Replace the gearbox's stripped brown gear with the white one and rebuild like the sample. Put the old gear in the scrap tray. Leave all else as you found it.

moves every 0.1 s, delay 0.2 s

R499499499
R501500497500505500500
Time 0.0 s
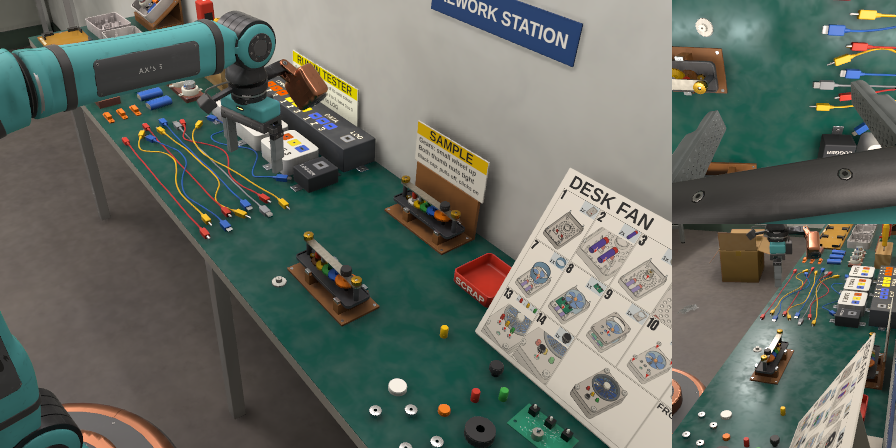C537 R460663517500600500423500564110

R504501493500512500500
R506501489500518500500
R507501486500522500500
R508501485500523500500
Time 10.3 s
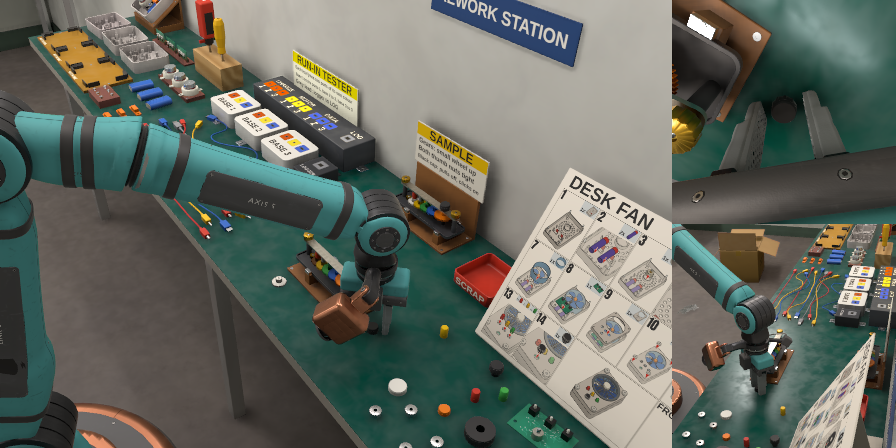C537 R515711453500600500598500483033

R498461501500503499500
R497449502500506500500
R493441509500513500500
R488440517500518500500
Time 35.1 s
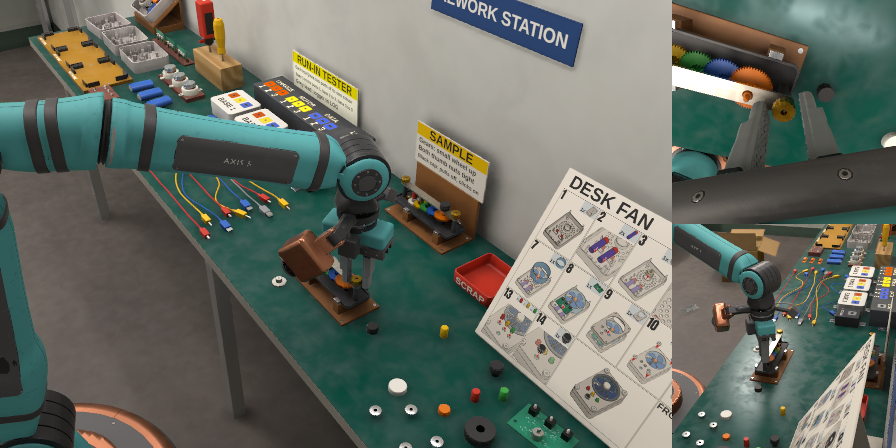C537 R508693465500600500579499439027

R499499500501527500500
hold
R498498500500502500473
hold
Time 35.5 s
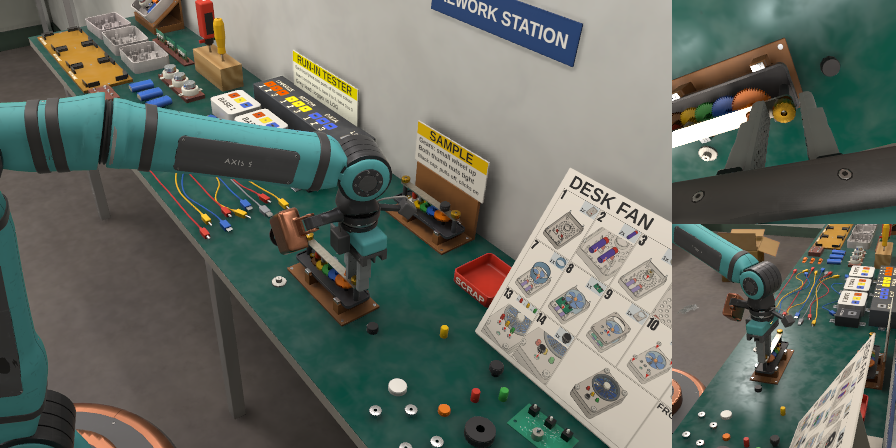C537 R508693465500600500546500411027

hold
hold
R499498500500496500500
R499498500500476500500
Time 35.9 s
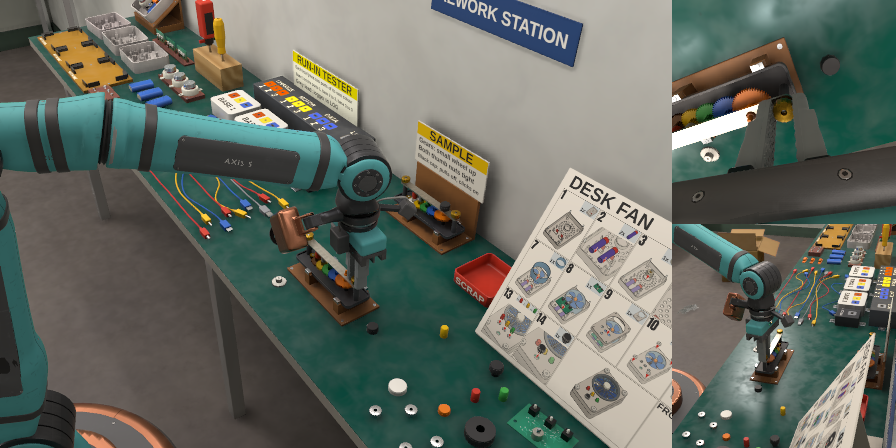C537 R508693465500600500546500411016

R499498500500454500500
R499498500500437500500
R499498500500431500500
R499498500500429500500
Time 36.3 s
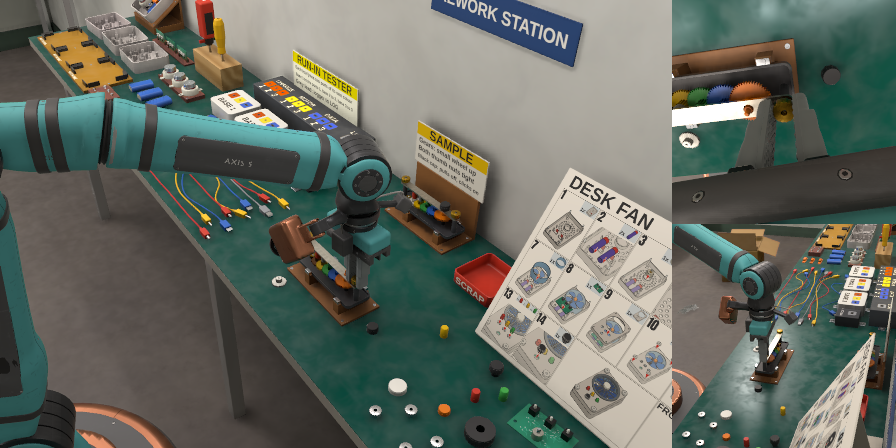C537 R508693465500600500578500437016

R499498500500428500500
R499498500500428500500
R499498500500428500500
R499498500500428500500
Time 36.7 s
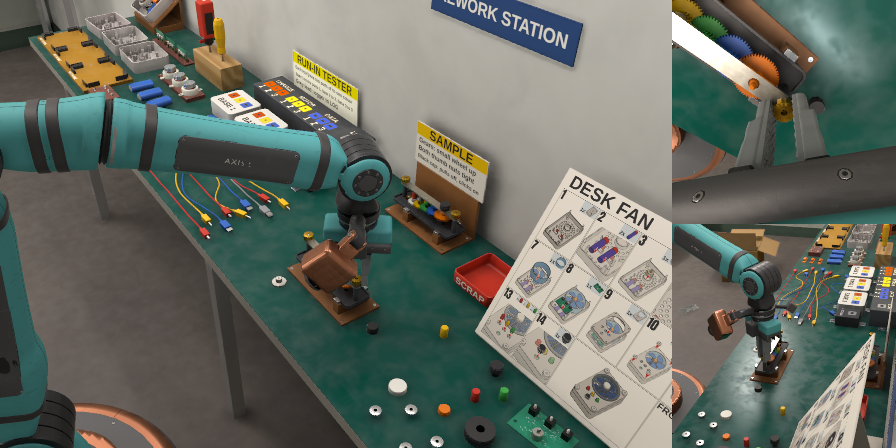C537 R508693465500600500599500515016

R499498500500428500500
R499498500500427500500
R499498500500427500500
R499498500501428500500
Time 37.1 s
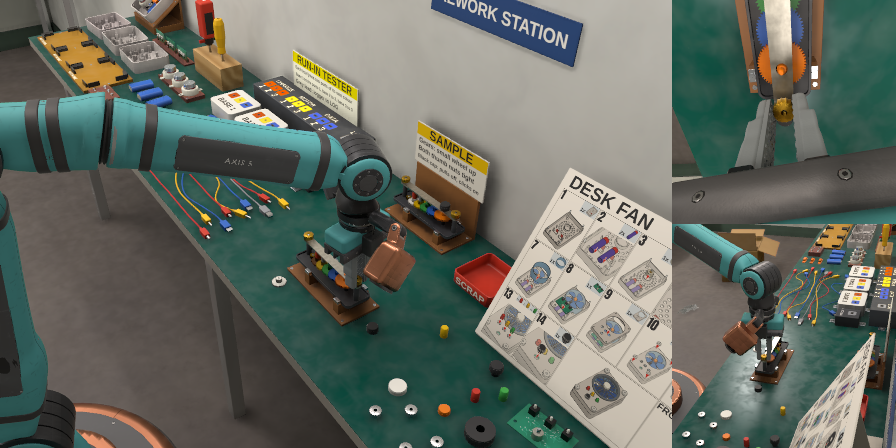C537 R508693465500600500555500583016

R499498500501428500500
R499498500501428500500
R499498500501428500500
R499498500501428500500
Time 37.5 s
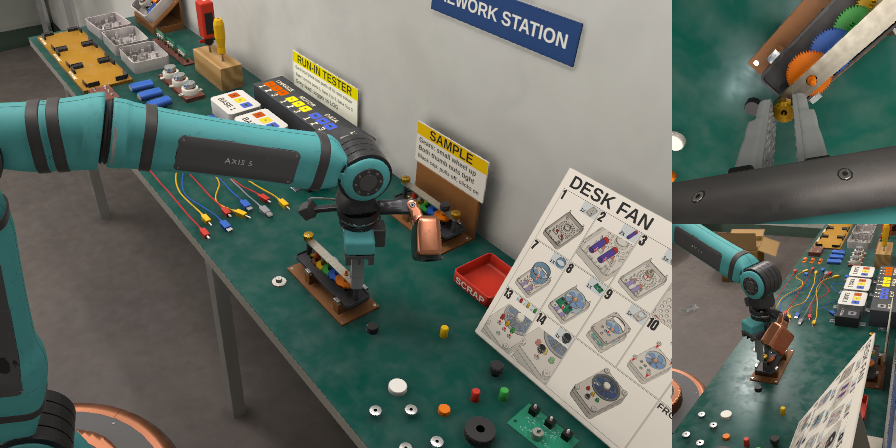C537 R508693464500600500475500597016

R499498500501428500500
R499498500501428500500
R499498500501428500500
R499498500501428500500
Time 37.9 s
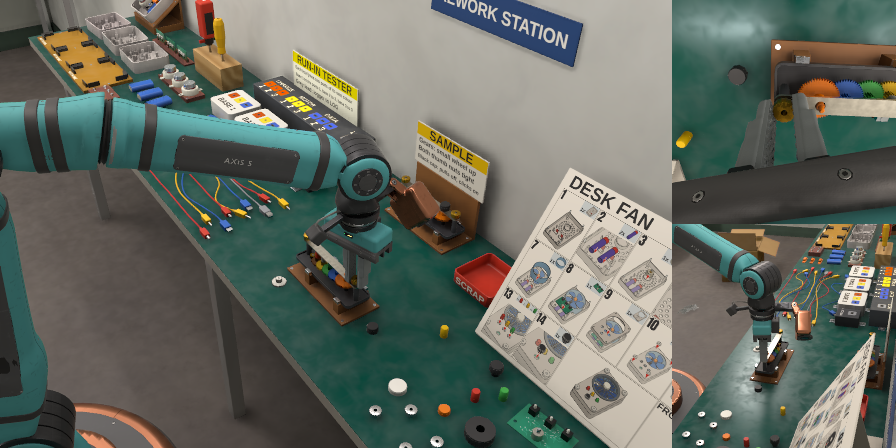C537 R508693464500600499411500546016

R499498500501428500500
R499498500500428501500
R499498500500428501500
R499498500500428501500
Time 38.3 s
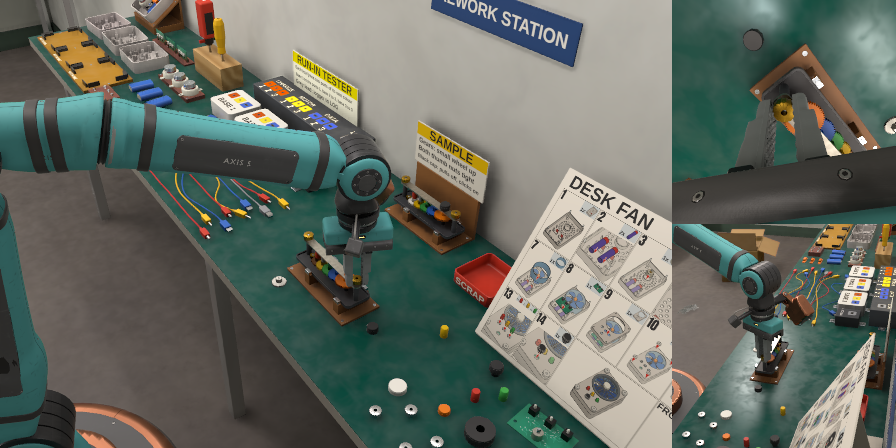C537 R508693464500600500406500465016

R499498500500428501500
R499499500500428500500
R499499500500431500500
R498497500500451500500
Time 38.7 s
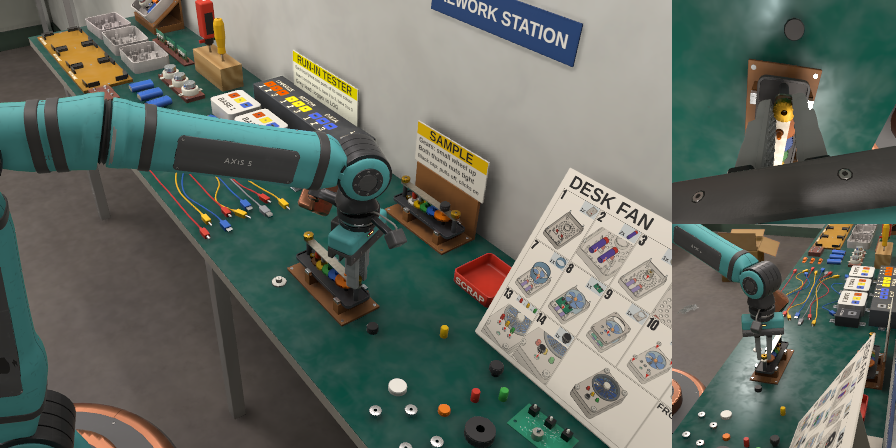C537 R508693464500600500463500407016

R498496500500473500500
R499496500
hold
hold
